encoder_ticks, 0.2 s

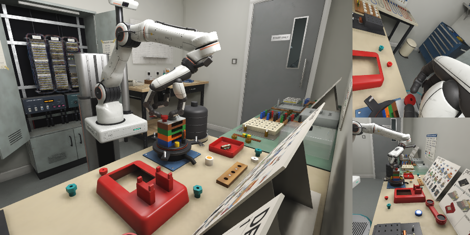R joints -13 31 73 -76 135 88, 600 14 169, -3 -4 -100, -58 -81 5, 15, tips 24 41 154, 26 92 157, 9 63 92, -14 59 82, -31 58 74. Torso joints 465. Base. Camera 1123 -361 361, -74 61 -29, 63 77 1
1897,2401,2881,1184,3580,3049,15,24,41,154,26,92,157,9,63,92,-14,59,82,-31,58,74,465,0,0,2048

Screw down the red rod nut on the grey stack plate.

1895,2393,2893,1191,3560,3049,16,23,41,155,25,93,157,9,63,101,-14,57,90,-31,56,80,465,0,0,2048
